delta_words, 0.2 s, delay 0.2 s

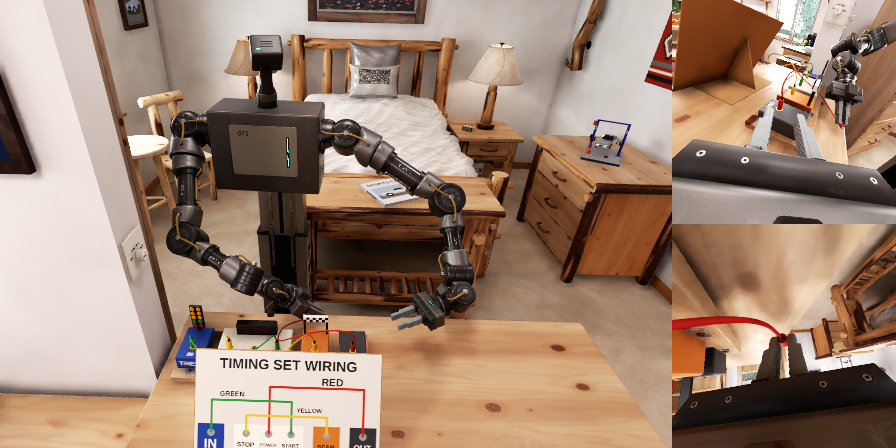R -40 931 1012, 70 68 23, -35 5 93, 12. L 197 835 874, -93 16 -33, -33 0 94, 30. Base. Camera 1796, 1 51 86, 100 -2 0

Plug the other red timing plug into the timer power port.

R left 38 up 70 near 8 tipnear 30 cw 1 tipright 10 close 12 L left 1 B500500500
